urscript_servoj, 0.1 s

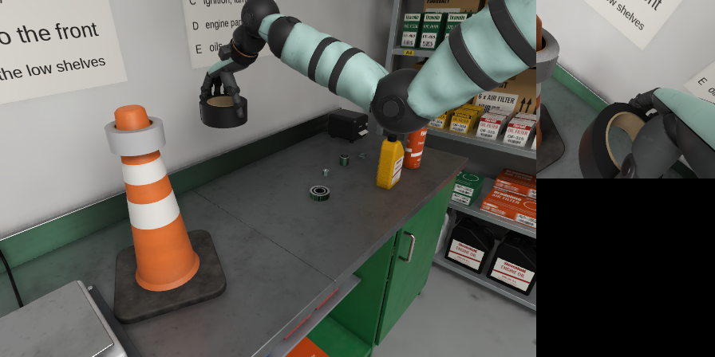R joints -36 40 78 2 -77 -1, 562 421 416, 5 4 -100, 81 58 7, 96, tips 15 -13 122, 27 112 121, 5 111 124, -16 105 122, -39 99 104. Torso joints 596. Base. Camera -230 461 645, 86 -16 -48, -20 -98 -3
servoj([-0.6273, 0.7006, 1.3542, 0.0291, -1.3431, -0.0242])
rq_move(0)
set_thumb([0.015, -0.013, 0.122])
set_index([0.027, 0.112, 0.121])
set_middle([0.005, 0.111, 0.124])
set_ring([-0.016, 0.105, 0.122])
set_little([-0.039, 0.099, 0.104])
set_torso([0.596])
set_base([0.000, 0.000, 0.0000])

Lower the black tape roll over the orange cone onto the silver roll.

servoj([-0.6772, 0.7840, 1.3042, 0.0422, -1.3543, -0.0304])
rq_move(3)
set_thumb([0.013, 0.004, 0.124])
set_index([0.025, 0.086, 0.128])
set_middle([0.005, 0.092, 0.127])
set_ring([-0.015, 0.099, 0.123])
set_base([0.000, 0.000, 0.0002])
